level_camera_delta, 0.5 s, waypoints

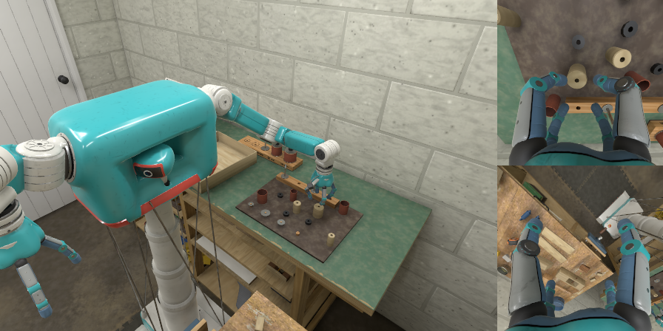R -369 447 302, -5 100 -7, 68 9 73, 126, tips 0 -73 123, 72 0 123, 0 72 123, -72 0 123. L 272 794 911, 0 100 0, -100 0 -5, 55, tips 0 34 123, 34 0 123, 0 -35 123, -34 0 123. Base. Camera 901, -1 58 82, 100 1 0

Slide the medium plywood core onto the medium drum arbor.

R500500500 L503522493500500500501t500500500i500500500m500500500r499500500 B500500500
